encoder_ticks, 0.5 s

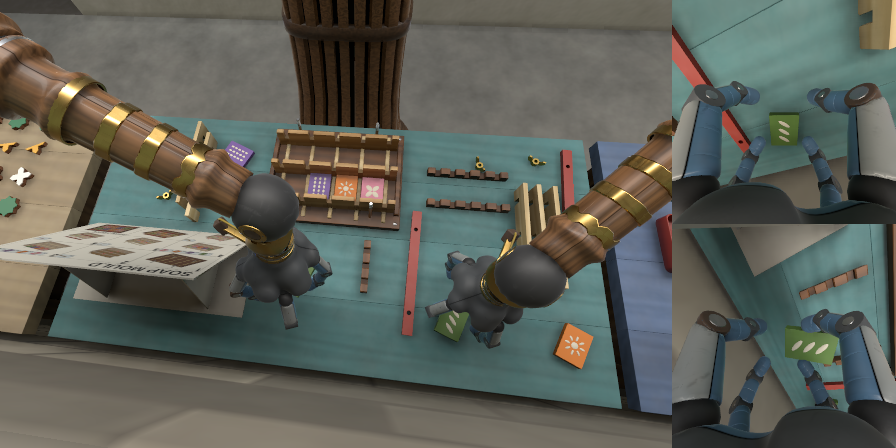R joints 19 91 -118 93 75 -64 -31, 723 -34 959, 21 -8 -97, -35 92 -15, 73, tips 0 -46 178, 48 -2 178, -2 47 178, -44 0 178. L joints 48 83 -120 87 83 -60 -23, 697 329 869, 0 0 -100, -40 92 0, 95, tips 0 57 179, 58 -1 178, 0 -57 179, -57 0 179. Torso joints 465. Base. Camera 804 115 1604, -32 -9 -94, -11 99 -6
2264,3081,711,3104,2898,1316,1696,73,0,-46,178,48,-2,178,-2,47,178,-44,0,178,2590,2988,688,3041,2991,1363,1787,95,0,57,179,58,-1,178,0,-57,179,-57,0,179,465,0,0,2048

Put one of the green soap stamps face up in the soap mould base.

2392,3107,690,3376,2852,1361,1646,70,0,-46,177,45,0,177,0,44,177,-45,0,178,2590,2988,689,3041,2991,1362,1786,94,0,57,178,58,-1,178,0,-58,179,-56,0,178,463,0,0,2048
